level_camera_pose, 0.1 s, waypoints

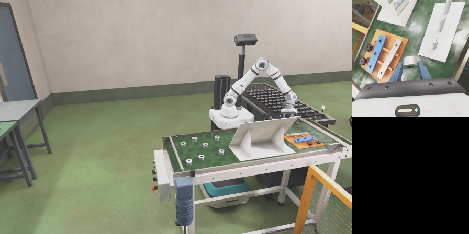R 887 861 1733, -23 82 -53, -64 29 71, 40. Base. Camera 932, -1 41 91, 100 3 0
R722715683477582447436529571040 B500500500

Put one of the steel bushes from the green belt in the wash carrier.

R719713684481584449454538580027
